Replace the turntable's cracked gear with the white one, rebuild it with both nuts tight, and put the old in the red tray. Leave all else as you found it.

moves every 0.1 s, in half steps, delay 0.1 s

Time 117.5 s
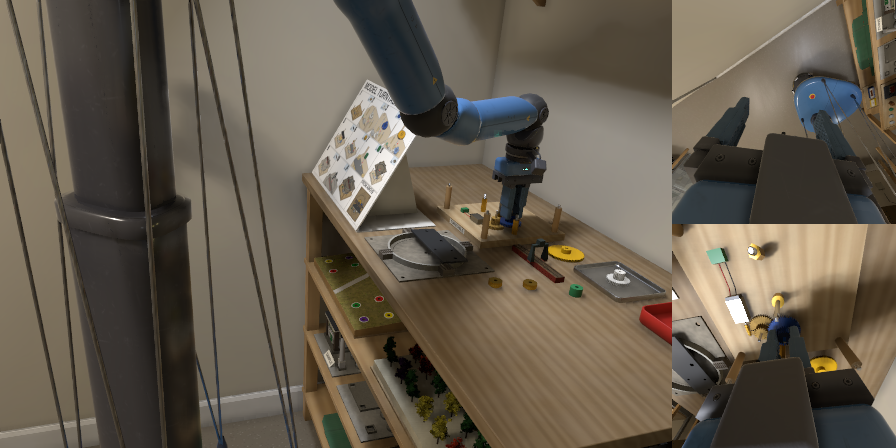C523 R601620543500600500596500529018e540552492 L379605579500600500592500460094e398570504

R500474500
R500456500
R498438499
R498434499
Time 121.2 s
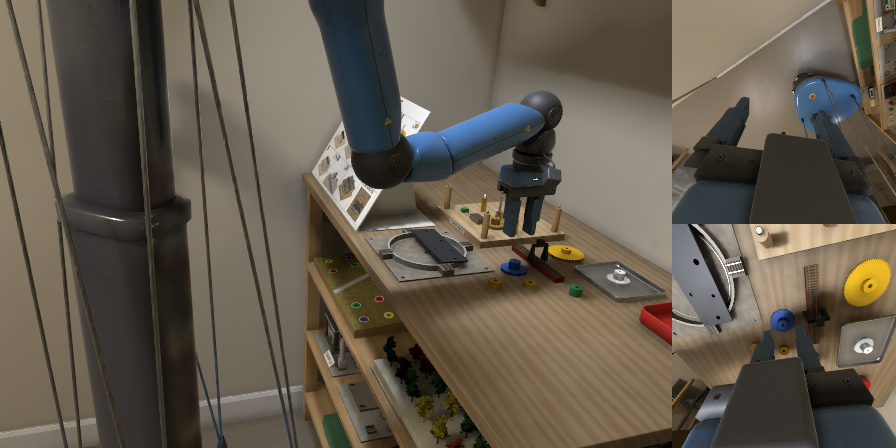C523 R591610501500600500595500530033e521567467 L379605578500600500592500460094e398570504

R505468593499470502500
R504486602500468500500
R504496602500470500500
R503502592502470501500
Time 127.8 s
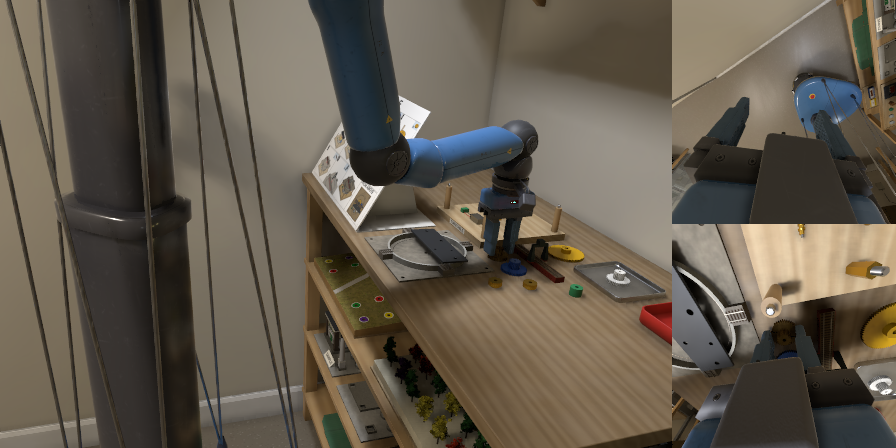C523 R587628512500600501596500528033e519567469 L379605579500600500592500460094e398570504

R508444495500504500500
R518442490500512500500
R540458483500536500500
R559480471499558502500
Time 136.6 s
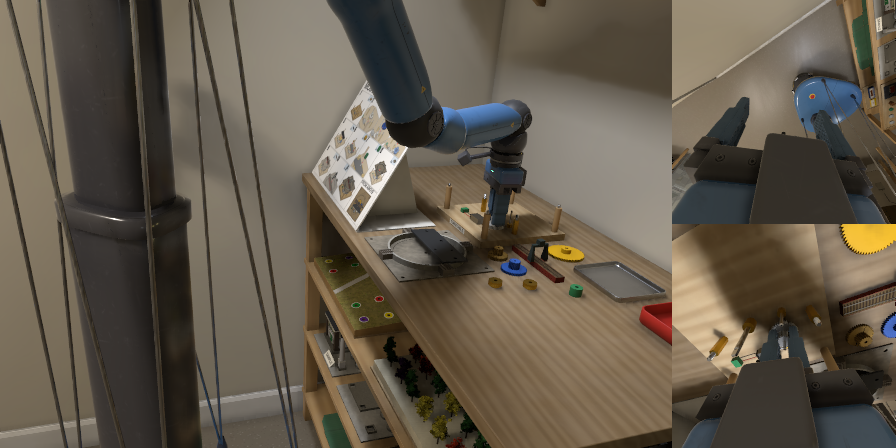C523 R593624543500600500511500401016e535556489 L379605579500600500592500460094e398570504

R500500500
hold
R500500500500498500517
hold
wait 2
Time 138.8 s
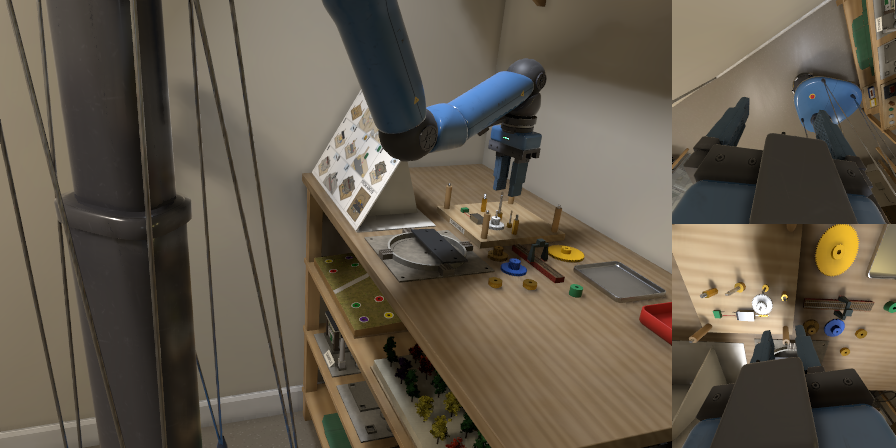C523 R593602529500600500556500417033e531560482 L379605579500600500592500460094e398570504

R495500426500414500500
R497504427498414499500
R498508432497414501500
R498512440499412502500
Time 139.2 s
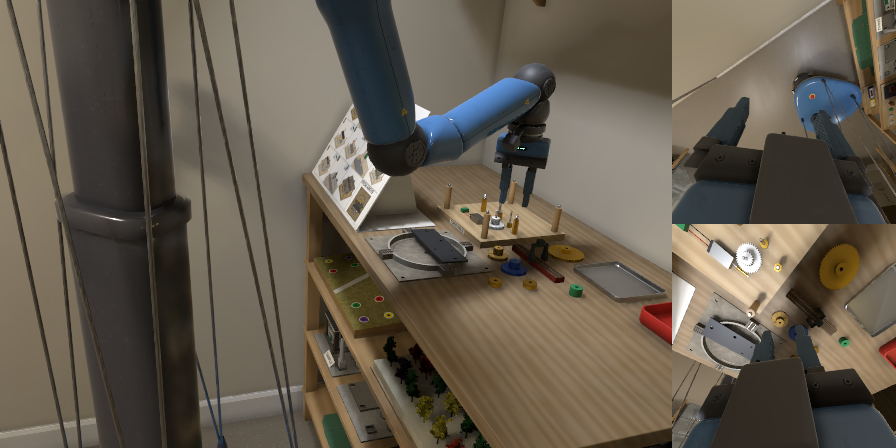C523 R592602513501600500595500469033e526564474 L379605578500600500592500460094e398570504

R498518447500412500500
R498530451498432499500
R497546453498462499500
R498552463500482500500
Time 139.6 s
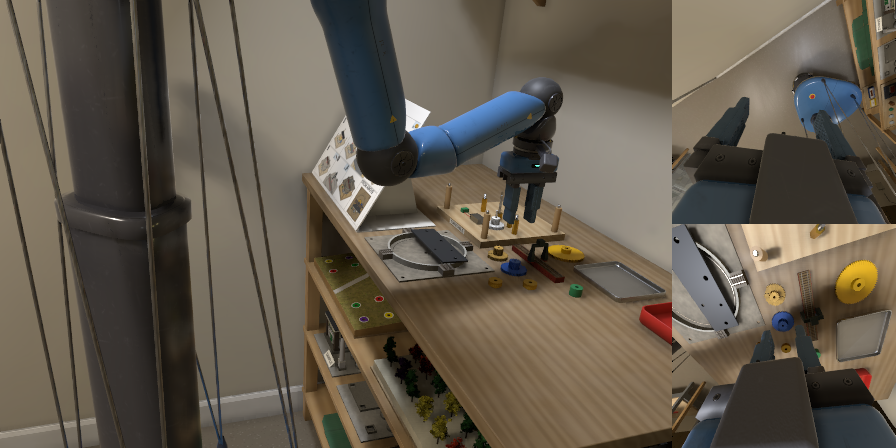C523 R591608502500600500597500524033e522566468 L379605579500600500592500460094e398570504

R498552477
R499540490
R500526496
R501514498
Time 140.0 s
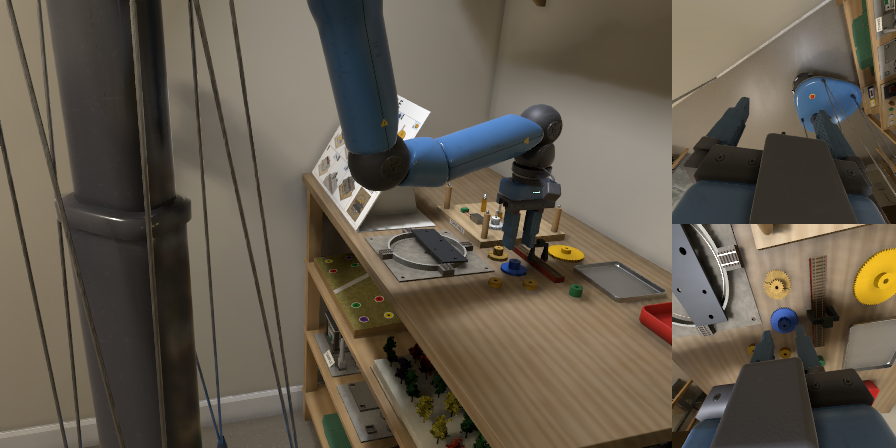C523 R591618497500600500596500529033e519567465 L379605578500600500592500460094e398570504

hold
hold
hold
hold
R499508502
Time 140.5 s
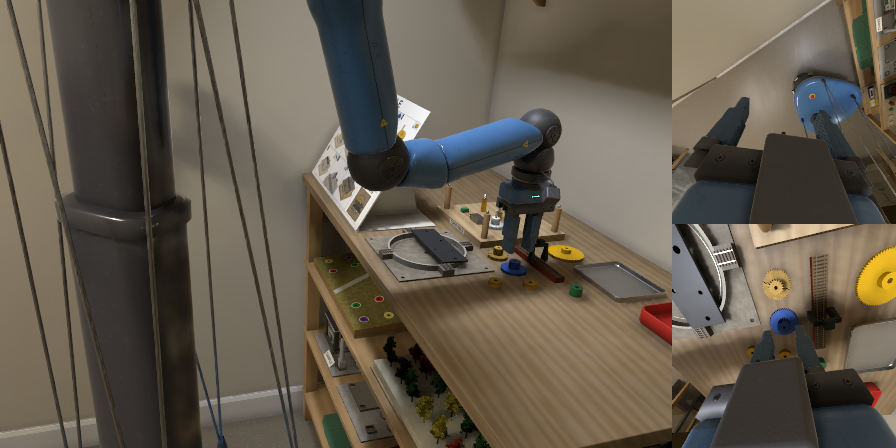C523 R591619497500600500596500529033e518567465 L379605578500600500592500460094e398570504

R499518502
R499528502
R500530500
R500524500
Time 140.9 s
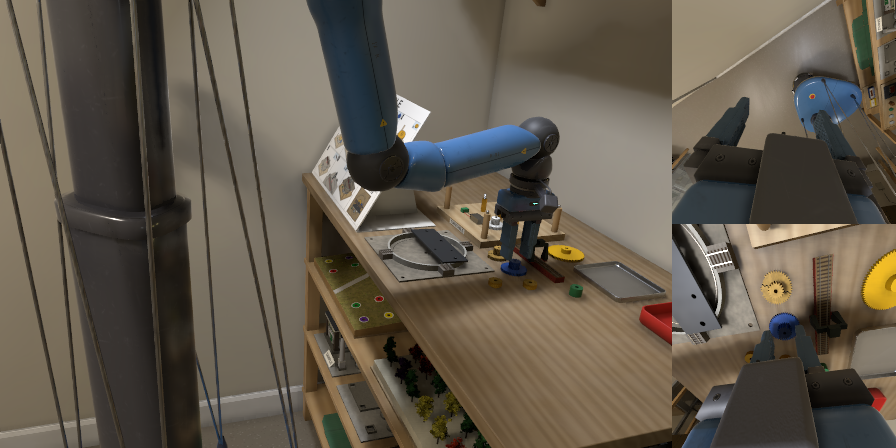C523 R591624497500600500596500529033e518567465 L379605579500600500592500460094e398570504

R500514500
R498506499
hold
hold
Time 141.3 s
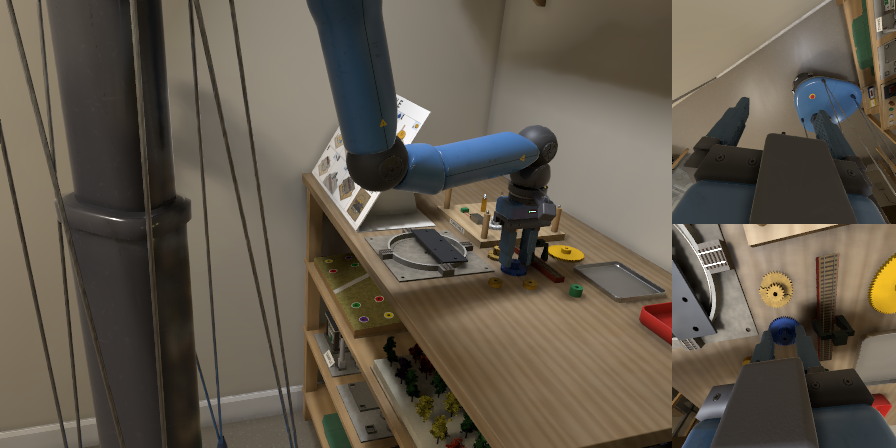C523 R591627497500600500596500529033e518567465 L379605579500600500592500460094e398570504

R500500500500500500467
hold
hold
hold
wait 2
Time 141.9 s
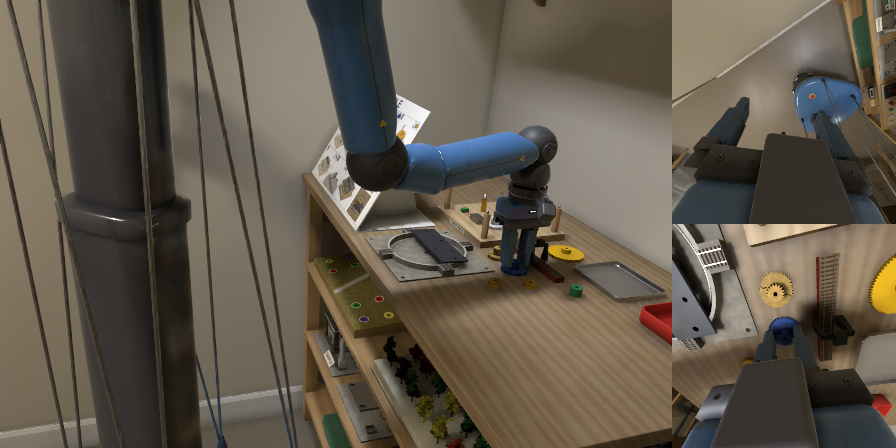C523 R591627497500600500596500529020e518568465 L379605579500600500592500460094e398570504

hold
hold
R500488500
R501470503
R500446507
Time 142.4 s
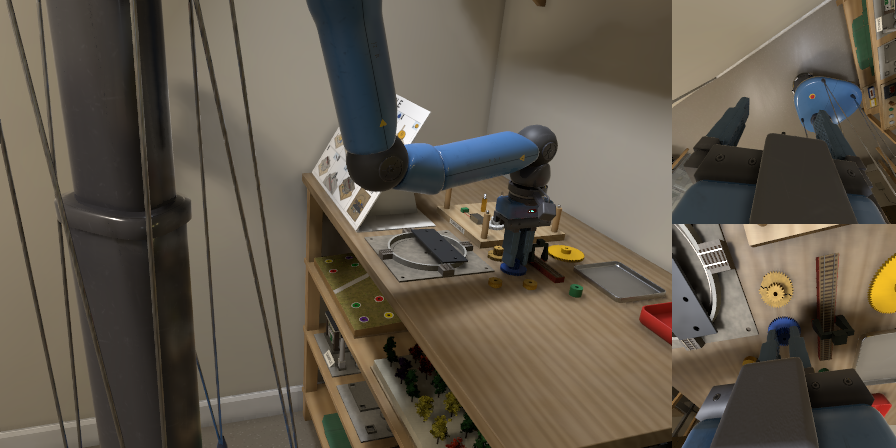C523 R591626497500600500596500529018e518568465 L379605579500600500592500460094e398570504

R503424514
R507414533
R512418555
R518436576
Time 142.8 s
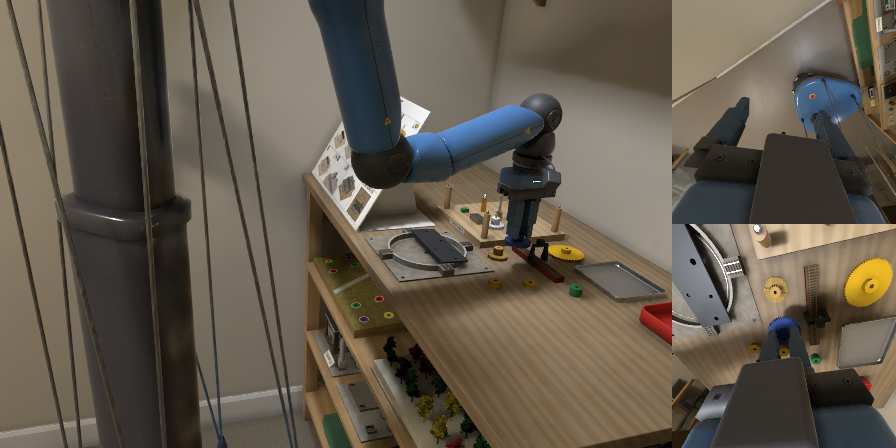C523 R592611501500600500596499529018e521567467 L379605578500600500592500460094e398570504

R522458592
R524480601
R523492602
R520498598
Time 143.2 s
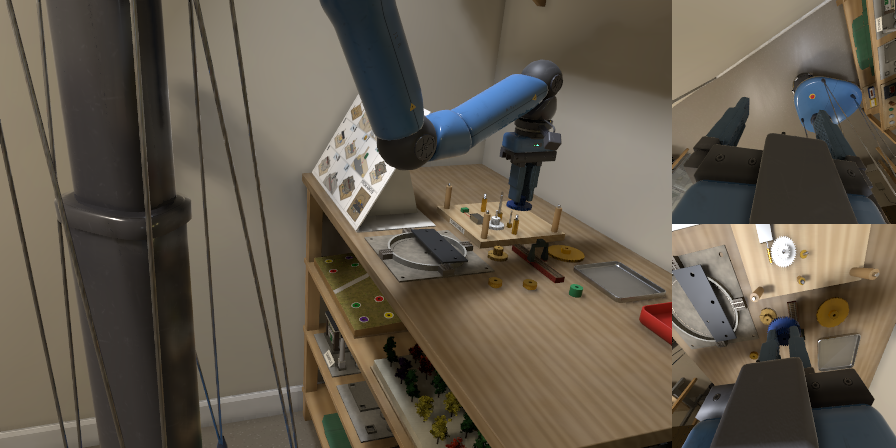C523 R596601521500600500596500529018e532561478 L379605579500600500592500460094e398570504

R520502588
R517512570
R511524550
R505536525
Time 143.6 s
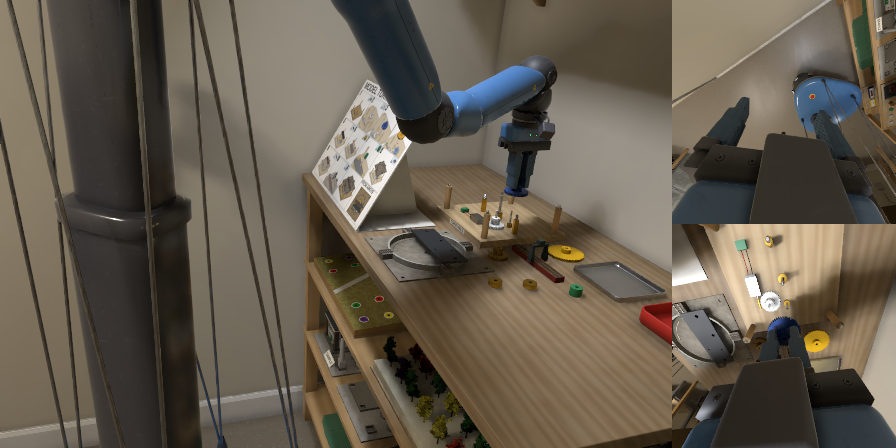C523 R600602540500600499596500529018e539553490 L379605579500600500592500460094e398570504

R503542507
R501534498
R499522497
hold
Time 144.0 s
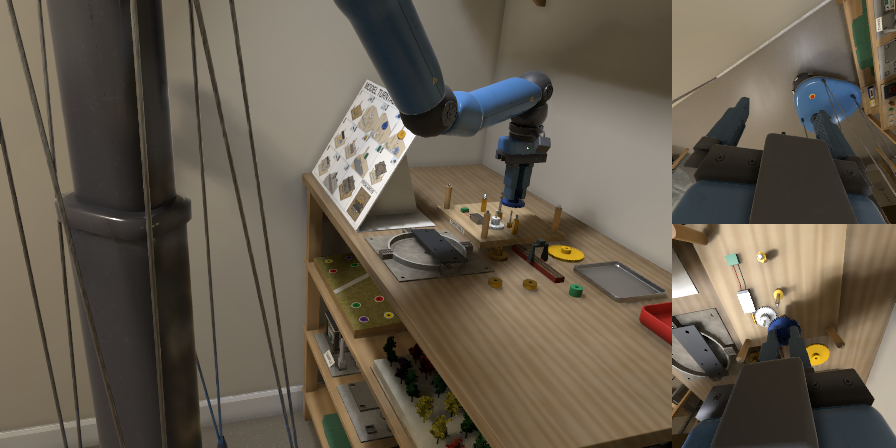C523 R601610543500600500596500529018e540552492 L379605579500600500592500460094e398570504

hold
R500500500
hold
hold
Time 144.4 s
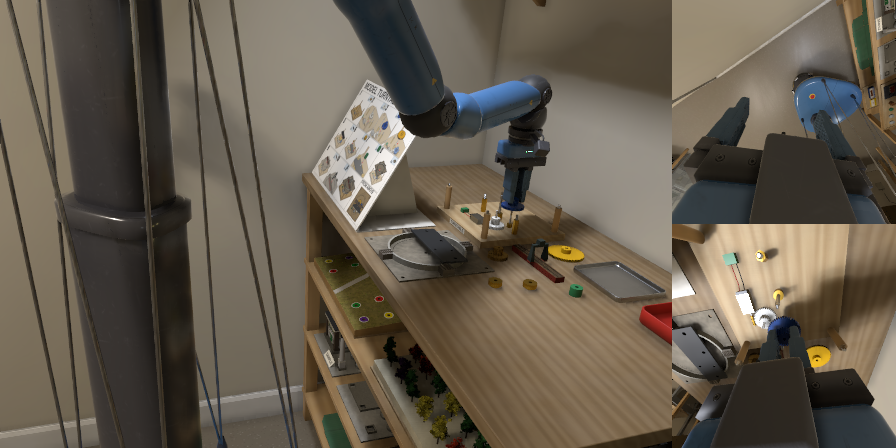C523 R601611543500600500596500529018e540552491 L379605579500600500592500460094e398570504

R500500500
R500504500
R500508500
R500510500
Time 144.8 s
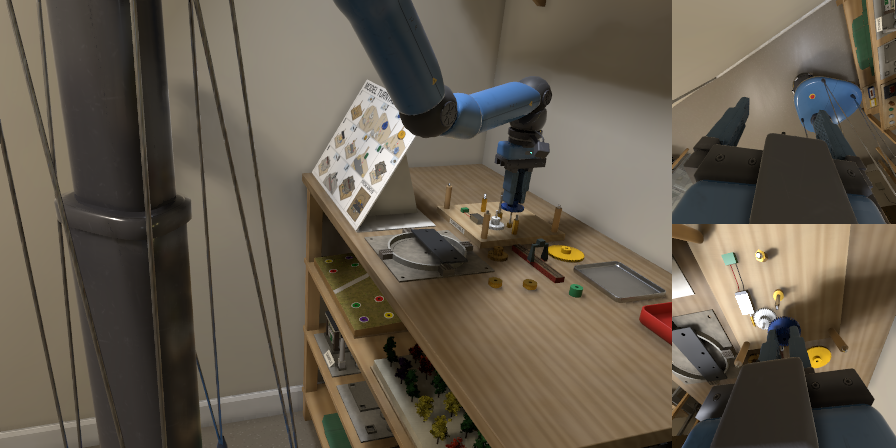C523 R601612543500600500596500529018e540552491 L379605579500600500592500460094e398570504

R500510500
R501510498
R500510500
R500510500
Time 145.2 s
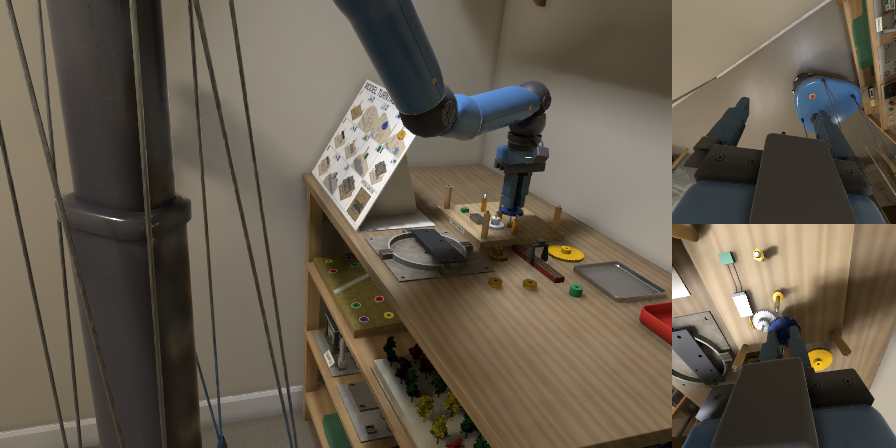C523 R601614543500600500596500529018e540552491 L379605579500600500592500460094e398570504

R500512500
R500512500
R500510500
R500510500
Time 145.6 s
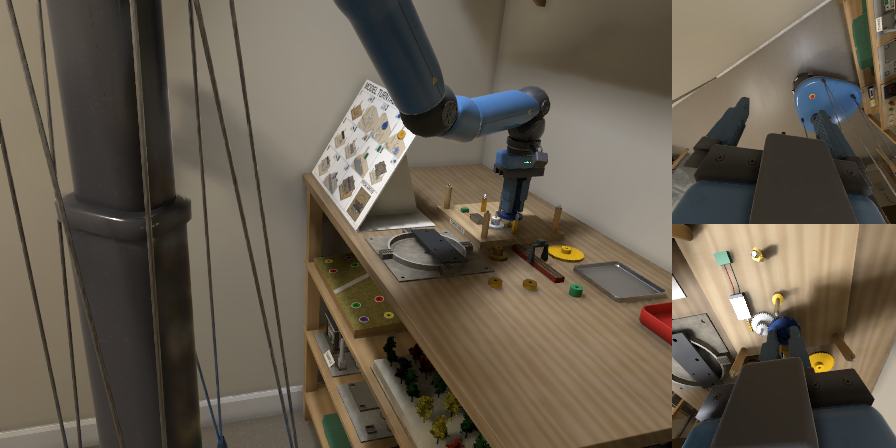C523 R601617543500600500596500529018e540552492 L379605579500600500592500460094e398570504

R500510500
R500510500
R500510500
R500510500
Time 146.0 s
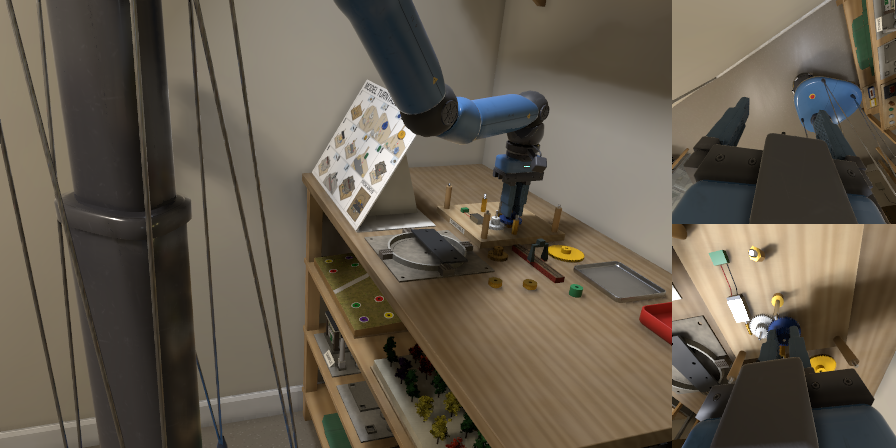C523 R601619543500600500596500529018e541551492 L379605579500600500592500460094e398570504

R500508500
hold
hold
R500500500500502500515
hold
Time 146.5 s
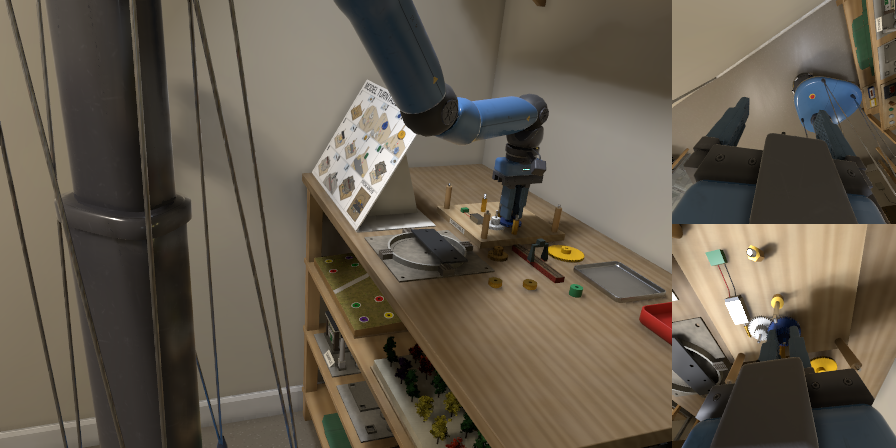C523 R601621543500600500596500529018e541551492 L379605578500600500592500460094e398570504

R500500500500500500500
hold
hold
hold
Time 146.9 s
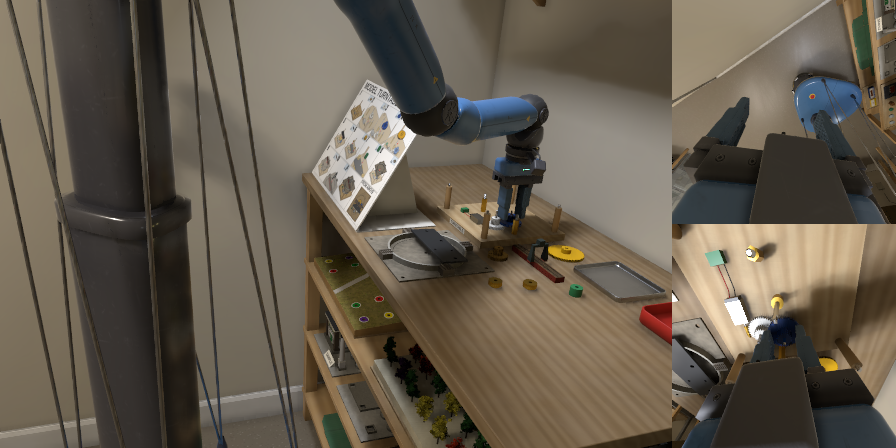C523 R601621543500600500596500528033e541551492 L379605579500600500592500460094e398570504

R500496500
R500488500
R500476500
R500460500
R500448500
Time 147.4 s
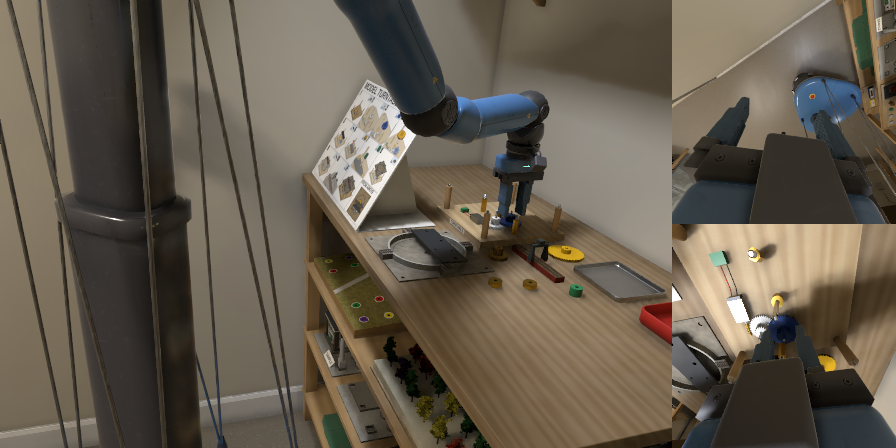C523 R601618543500600500596500528033e540551492 L379605579500600500592500460094e398570504

R499446497
R505450492
R518458479
R537468460
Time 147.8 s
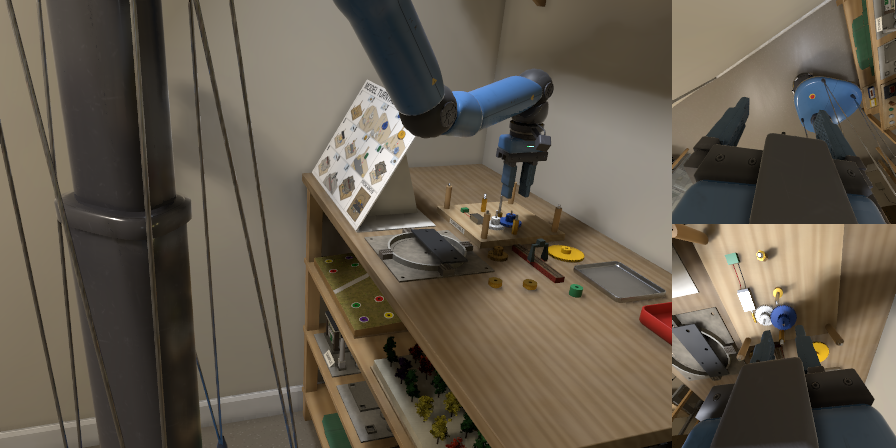C523 R602607543500600500596500528033e540552491 L379605579500600500592500460094e398570504

R557480437
R567496424
R568514420
R560534429
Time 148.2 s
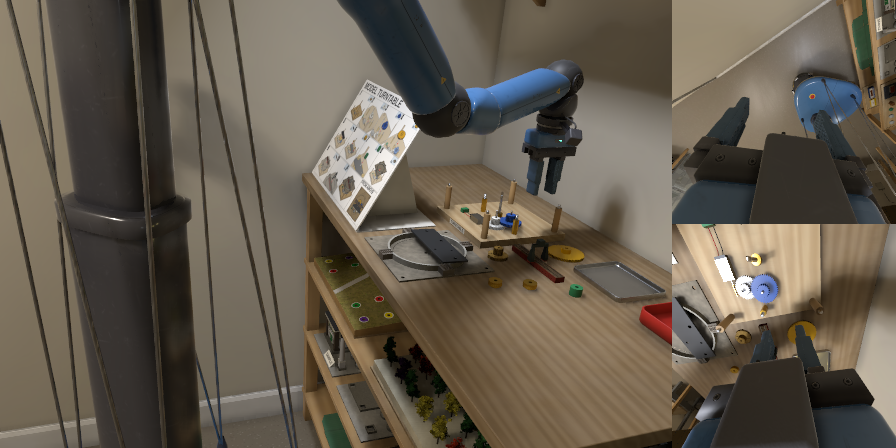C523 R613602530500600500596500528033e546550487 L379605579500600500592500460094e398570504

R545552448
R528562468
R514560485
R506546494
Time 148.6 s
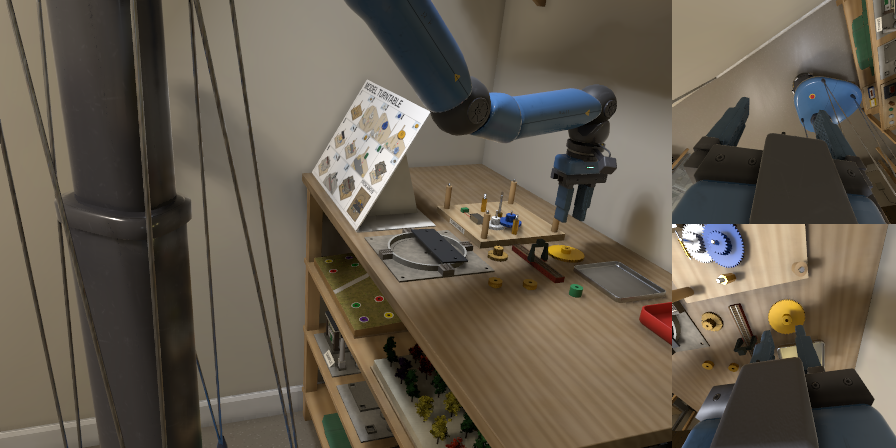C523 R623613518499600500596500528033e552548483 L379605578500600500592500460094e398570504

R501530498
R498516499
R500506500
hold
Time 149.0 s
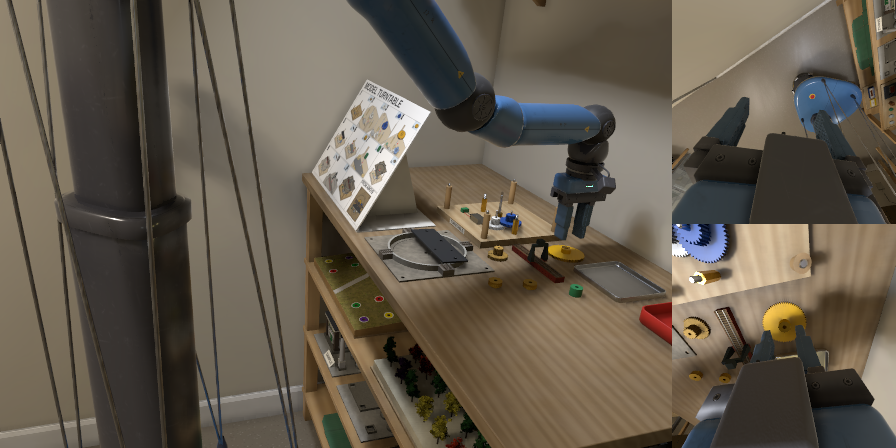C523 R624620517500600500596500528033e553547483 L379605579500600500592500460094e398570504

hold
R500508500
R500518500
R502528501
